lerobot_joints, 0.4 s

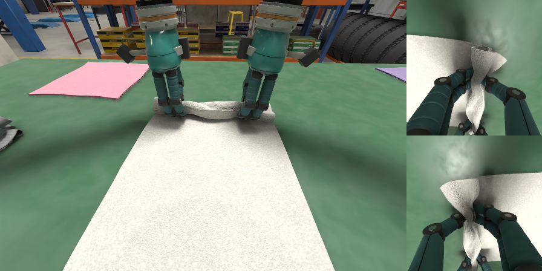R joints 94 45 -96 91 -82 63 66, 470 -92 847, -5 10 -99, -100 6 5, 5, tips 0 -17 144, 12 5 145, -12 6 145. L joints 86 38 -81 83 -90 75 58, 483 56 845, -6 -9 -99, 99 -9 -5, 4, tips 0 17 145, 12 -5 147, -12 -4 147. Torso joints 478. Base. Head 0 43. Camera 191 0 1037, 73 0 -68, 0 -100 0
{"right_j1.pos": 94.2, "right_j2.pos": 45.1, "right_j3.pos": -95.6, "right_j4.pos": 91.2, "right_j5.pos": -81.7, "right_j6.pos": 62.9, "right_j7.pos": 65.8, "right_grip.pos": 4, "right_thumb_x.pos": 0.0, "right_thumb_y.pos": -16.6, "right_thumb_z.pos": 144.4, "right_index_x.pos": 11.5, "right_index_y.pos": 5.2, "right_index_z.pos": 144.5, "right_middle_x.pos": -11.5, "right_middle_y.pos": 5.6, "right_middle_z.pos": 145.1, "left_j1.pos": 85.8, "left_j2.pos": 37.6, "left_j3.pos": -80.9, "left_j4.pos": 83.4, "left_j5.pos": -90.1, "left_j6.pos": 74.5, "left_j7.pos": 57.7, "left_grip.pos": 3, "left_thumb_x.pos": 0.0, "left_thumb_y.pos": 17.2, "left_thumb_z.pos": 144.7, "left_index_x.pos": 11.5, "left_index_y.pos": -4.5, "left_index_z.pos": 146.8, "left_middle_x.pos": -11.5, "left_middle_y.pos": -4.1, "left_middle_z.pos": 146.9, "t1.pos": 477.9, "forward.pos": 0.0, "left.pos": 0.0, "turn_left.pos": 0.0, "pan.pos": 0.0, "tilt.pos": 42.9}

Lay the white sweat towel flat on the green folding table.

{"right_j1.pos": 96.5, "right_j2.pos": 49.1, "right_j3.pos": -100.0, "right_j4.pos": 105.3, "right_j5.pos": -100.8, "right_j6.pos": 55.1, "right_j7.pos": 83.6, "right_grip.pos": 0, "right_thumb_x.pos": 0.0, "right_thumb_y.pos": 4.1, "right_thumb_z.pos": 134.6, "right_index_x.pos": 11.5, "right_index_y.pos": -8.5, "right_index_z.pos": 137.9, "right_middle_x.pos": -11.5, "right_middle_y.pos": -9.5, "right_middle_z.pos": 137.4, "left_j1.pos": 85.0, "left_j2.pos": 43.5, "left_j3.pos": -82.8, "left_j4.pos": 98.5, "left_j5.pos": -104.5, "left_j6.pos": 66.6, "left_j7.pos": 70.2, "left_grip.pos": 0, "left_thumb_x.pos": 0.0, "left_thumb_y.pos": -5.5, "left_thumb_z.pos": 134.1, "left_index_x.pos": 11.5, "left_index_y.pos": 14.8, "left_index_z.pos": 136.6, "left_middle_x.pos": -11.5, "left_middle_y.pos": 15.0, "left_middle_z.pos": 136.6, "t1.pos": 478.2, "forward.pos": -0.2, "left.pos": 0.1, "turn_left.pos": 0.0, "pan.pos": 0.0, "tilt.pos": 42.9}
